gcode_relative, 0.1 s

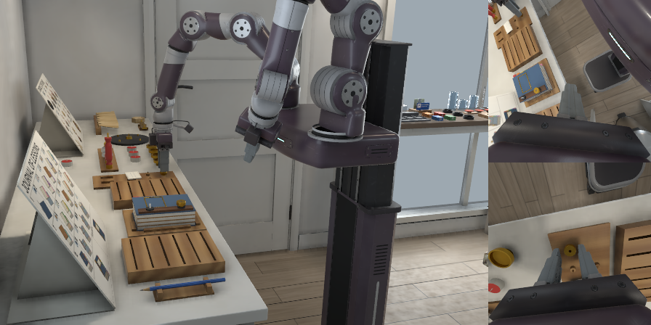R 374 -421 899, 0 0 -100, 1 100 0, 34. L 242 96 1072, 3 -52 -85, -77 54 -35, 0. Base. Camera 645 1284 1426, -30 -91 -28, -95 30 3

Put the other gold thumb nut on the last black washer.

T1 G91 G1 X0.0 Y0.1 Z-2.2
T2 G91 G1 X0.0 Y0.0 Z0.0 A0.0 B0.0 C0.0 S0.3
